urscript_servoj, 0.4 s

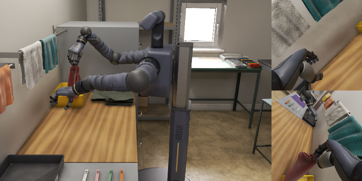R joints 77 13 -41 85 77 -93 -27, 560 12 328, 18 3 -98, 8 100 5, 2, tips 14 41 123, 21 57 126, 4 58 125, -13 51 122, -28 52 109. L joints 43 102 -54 132 34 -33 67, 479 388 207, 40 -1 -92, -92 2 -40, 44, tips 15 -17 124, 21 -76 125, 4 -77 126, -13 -77 122, -28 -79 109. Torso joints 669. Base. Camera -168 1533 731, 21 -92 -33, -98 -22 1
servoj([1.3443, 0.2225, -0.7118, 1.4805, 1.3508, -1.6279, -0.4715]) # right
rq_move(251) # right
set_thumb([0.014, 0.041, 0.123]) # right
set_index([0.021, 0.057, 0.126]) # right
set_middle([0.004, 0.058, 0.125]) # right
set_ring([-0.013, 0.051, 0.122]) # right
set_little([-0.028, 0.052, 0.109]) # right
servoj([0.7542, 1.7883, -0.9430, 2.3002, 0.6004, -0.5766, 1.1771]) # left
rq_move(138) # left
set_thumb([0.015, -0.017, 0.124]) # left
set_index([0.021, -0.076, 0.125]) # left
set_middle([0.004, -0.077, 0.126]) # left
set_ring([-0.013, -0.077, 0.122]) # left
set_little([-0.028, -0.079, 0.109]) # left
set_torso([0.669])
set_base([0.000, 0.000, 0.0000])

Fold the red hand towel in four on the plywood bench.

servoj([1.3410, 0.1454, -0.7972, 1.5072, 1.2760, -1.5532, -0.3346]) # right
rq_move(255) # right
set_thumb([0.019, 0.065, 0.112]) # right
set_index([0.020, 0.040, 0.119]) # right
set_middle([0.004, 0.049, 0.121]) # right
servoj([0.7412, 1.7883, -0.9397, 2.2908, 0.6247, -0.5739, 1.1527]) # left
rq_move(139) # left
set_thumb([0.015, -0.018, 0.124]) # left
set_middle([0.004, -0.077, 0.125]) # left
set_base([0.000, 0.000, 0.0001])
